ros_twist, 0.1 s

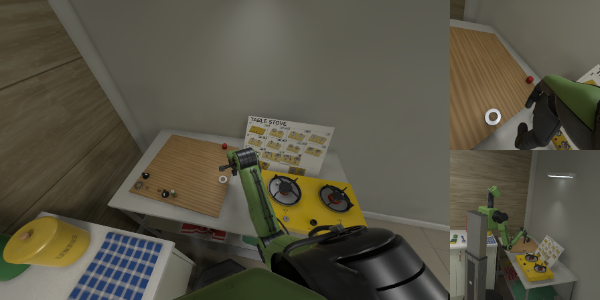R 510 -184 992, 0 0 -100, 99 -11 0, 19, tips 15 23 110, 16 70 113, 7 44 71, -10 40 63. Base. Head -18 48. Camera 125 -25 1585, 64 -21 -74, -31 -95 0

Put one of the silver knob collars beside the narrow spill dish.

twist: {linear: {x: 0.047, y: 0.080, z: -0.143}, angular: {x: -0.07, y: 0.03, z: 0.32}}
gripper: {position: 0.025}
thumb: {thumb_x: -0.008, thumb_y: -0.155, thumb_z: 0.024}
index: {index_x: -0.014, index_y: 0.136, index_z: 0.008}
middle: {middle_x: 0.000, middle_y: 0.000, middle_z: 0.047}
ring: {ring_x: 0.000, ring_y: 0.000, ring_z: 0.047}
cmd_vel: {linear: {x: 0.000, y: 0.000}, angular: {z: 0.00}}
head: {pan: 0.00, tilt: 0.00}
